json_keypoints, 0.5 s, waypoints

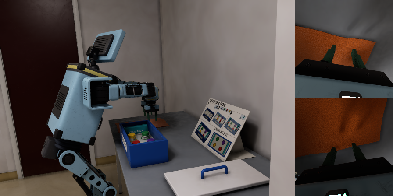R 557 33 64, -1 0 -100, 95 -31 -1, 50. L 625 212 65, 1 0 -100, 95 -32 1, 50. Base. Camera -360 -1501 591, 49 85 -19, 86 -51 -6
{"right": {"points": [558.0, 32.6, 183.7, 524.0, 43.3, 63.9, 590.4, 21.9, 63.5]}, "left": {"points": [624.1, 212.2, 185.5, 658.0, 200.8, 65.8, 592.0, 223.0, 65.2]}, "base": [0.0, 0.0, 0.000]}

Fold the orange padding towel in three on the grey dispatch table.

{"right": {"points": [557.9, 32.9, 136.3, 524.4, 42.8, 16.3, 591.3, 22.8, 16.2]}, "left": {"points": [613.7, 217.3, 138.1, 646.9, 206.8, 18.1, 580.4, 227.4, 18.1]}, "base": [0.1, 0.0, 0.000]}
